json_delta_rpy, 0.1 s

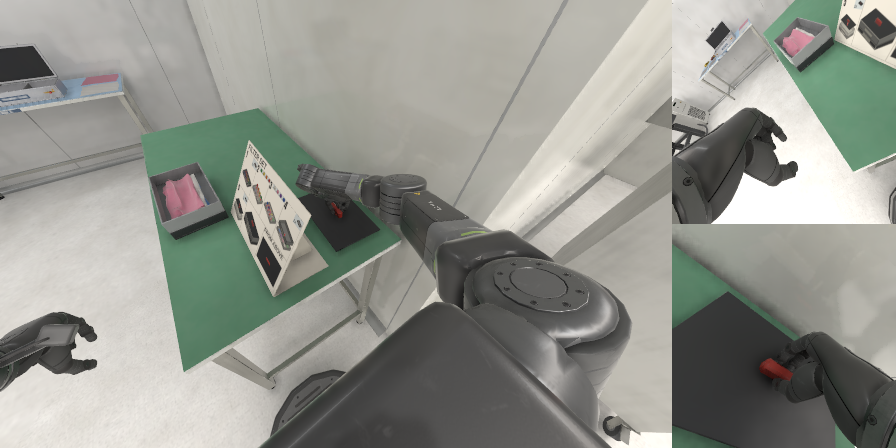R 563 -403 28, -1 0 -100, -7 -100 0, 11, tips 16 33 124, 27 59 126, 3 60 125, -10 41 59, -21 40 54. L 390 257 192, 0 0 -100, -100 0 0, 22, tips 15 -21 124, 15 -73 125, 7 -44 74, -10 -40 66, -21 -39 60. Base. Head -35 48. Camera 58 -45 640, 54 -38 -75, -57 -82 0

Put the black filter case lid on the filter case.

{"right": {"grip": 0.00}}
